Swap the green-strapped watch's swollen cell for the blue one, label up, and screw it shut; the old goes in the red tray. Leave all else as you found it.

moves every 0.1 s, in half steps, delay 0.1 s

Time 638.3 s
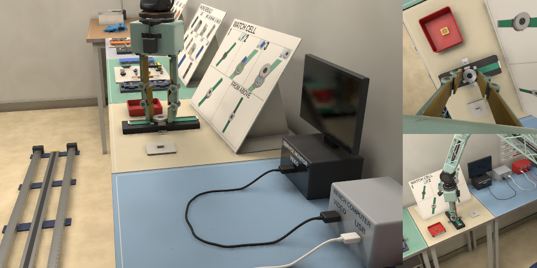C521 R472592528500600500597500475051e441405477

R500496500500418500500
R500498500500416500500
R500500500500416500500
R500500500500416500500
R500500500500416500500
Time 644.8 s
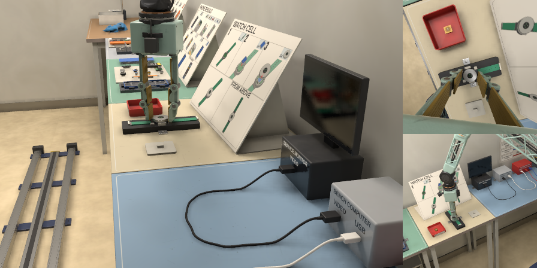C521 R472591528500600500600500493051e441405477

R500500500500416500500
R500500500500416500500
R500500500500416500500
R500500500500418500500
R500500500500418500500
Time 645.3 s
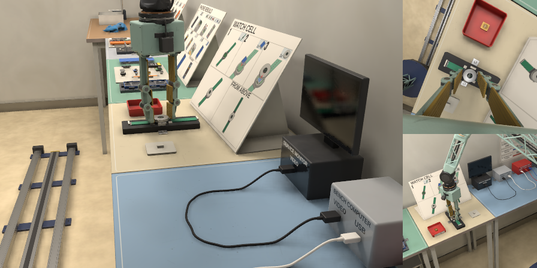C521 R472591528500600500577500563051e441405477

R500500500500418500500
R500500500500416500500
R500500500500416500500
R500500500500416500500
R500500500500418500500
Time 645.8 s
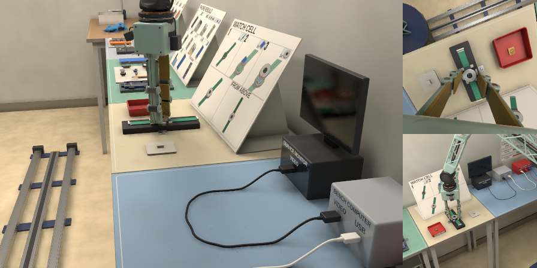C521 R472591528500600500512500599051e441405477

R500500500500418500500
R500500500500418500500
R500500500499418501500
R500500500500416500500
R500500500500418500500
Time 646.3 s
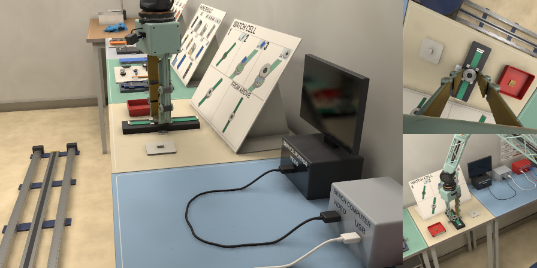C521 R472591528500600500441500581051e441405477

R500500500500418500500
R500500500500418500500
R500502500500416500500
R500500500500418500500
R500500500500418500500
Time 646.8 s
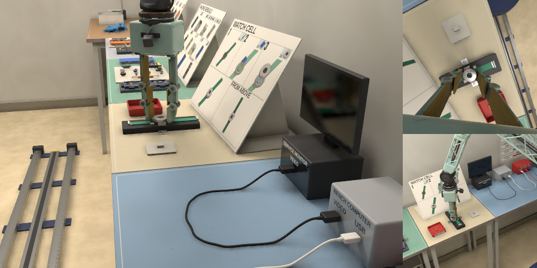C521 R472591528500600500404500526051e441405477

R500500500500418500500
R500500500500440500500
R500500500500472500500
hold
R500500500500502500487
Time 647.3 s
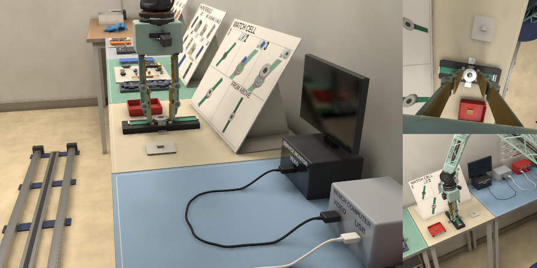C521 R472591528500600500403500477051e441405477

hold
hold
hold
hold
hold
R500500500500500500493
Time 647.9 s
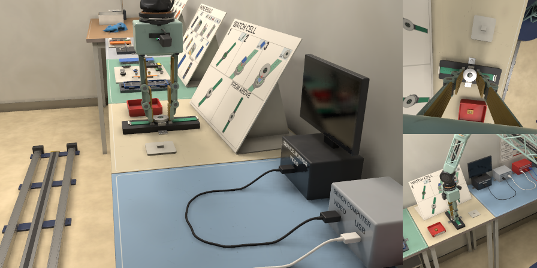C521 R472591528500600500402500478043e441405477

R500500500500524500500
R500500500500556500504
R500500500500578500500
R500500500500582500500
R500500500500582500500
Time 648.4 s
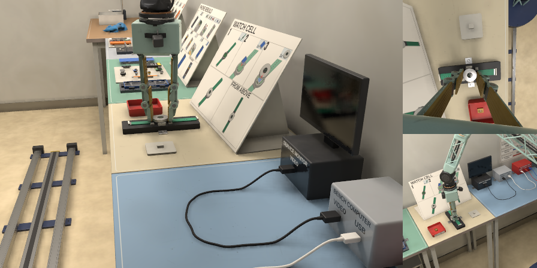C521 R472591528500600500401500511043e441405477

R500500500500584500500
R500500500500584500500
R500500500500582500500
R500500500500582500500
R500500500500584500500
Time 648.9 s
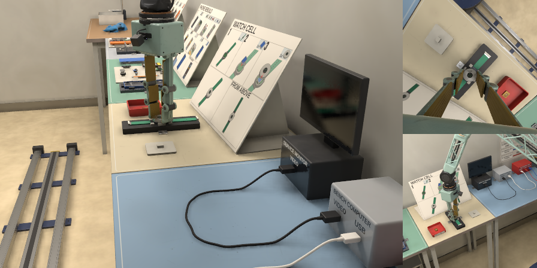C521 R472592528500600500435500576043e441405477

R500500500500584500500
R500500500500582500500
R500500500500582500500
R500500500500582500500
R499500501500582500500
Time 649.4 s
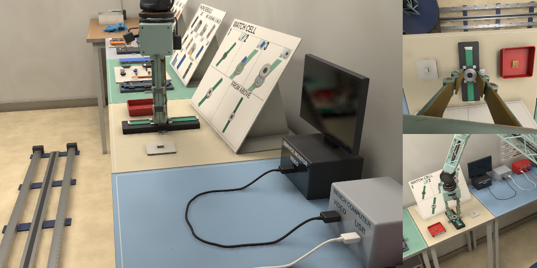C521 R472592528500600500513500599043e441405477

R499500501500584500500
R499500501500584500500
R501500501501582501500
R501500501501582501500
R501500501500582500500
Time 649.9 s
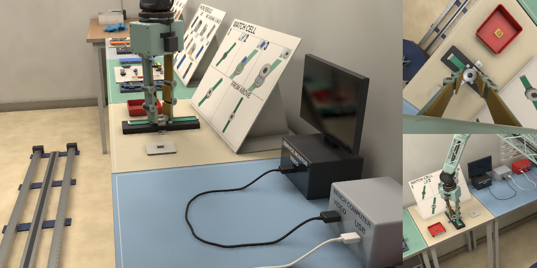C521 R472592527500600499572500569043e441405477

R499500501500582500500
R499500501501582499500
R500500503501584499500
R500500503500584500500
R500500500500568500511
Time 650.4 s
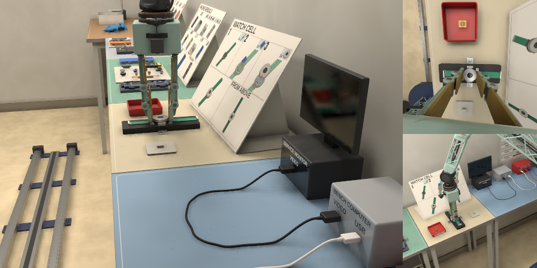C521 R472591528500600500600500501043e441405477

R500500500500538500500
R500500500
hold
hold
hold
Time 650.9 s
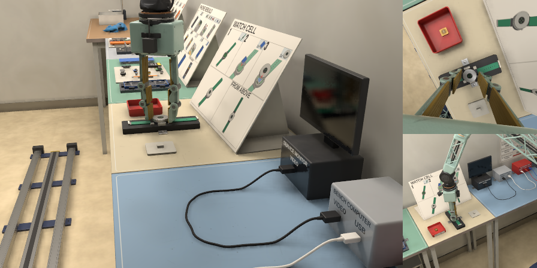C521 R472591528500600500596500470054e441405477

hold
hold
R500478500507500496500
R500458500514500492540
R497448497525500488540
R499460499530502483540
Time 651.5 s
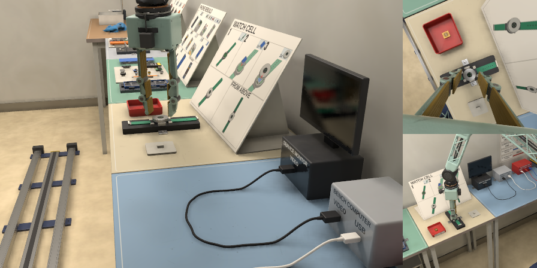C521 R472585528505599509595498470057e438397471

R500466497533502480540
R497466497533500480540
R499468496533500480500
R497468497533500480500
R494468497533500480500
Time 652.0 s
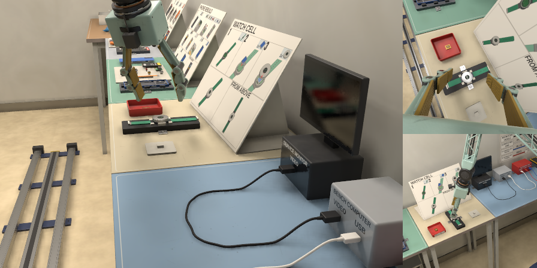C521 R471576527523590537594490468110e433388464

R496468496532500479500
R496466493533500477500
R496464493532500479500
R495462491530500480500
R495462491526500481500
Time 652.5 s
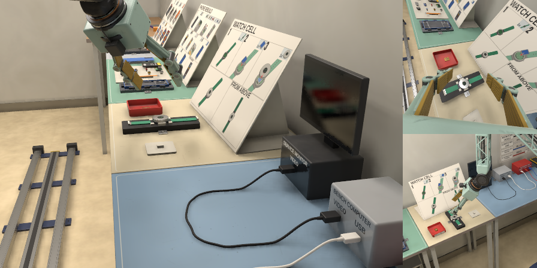C521 R470567525538571560591482464110e433389465

R497476494516500488500
hold
hold
hold
hold
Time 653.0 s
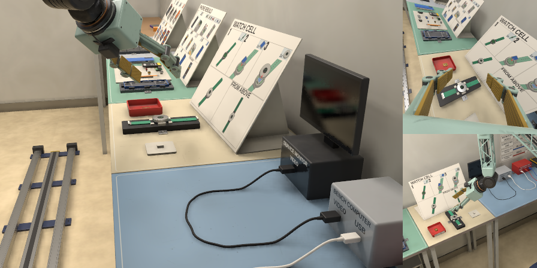C521 R470564524541565564590480462110e433391467

hold
hold
hold
hold
hold
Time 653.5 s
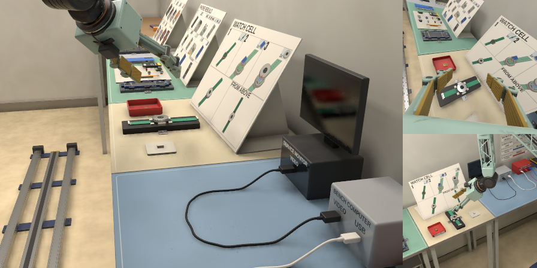C521 R470564524541565564590480462110e433391467

hold
hold
hold
hold
hold
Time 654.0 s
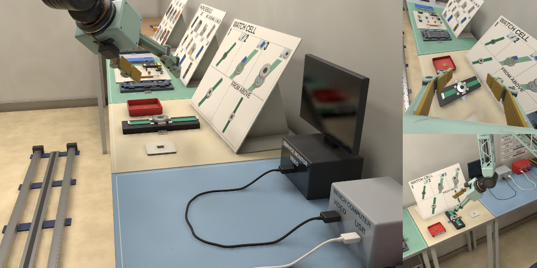C521 R470564524541565564590480462110e433391467

done
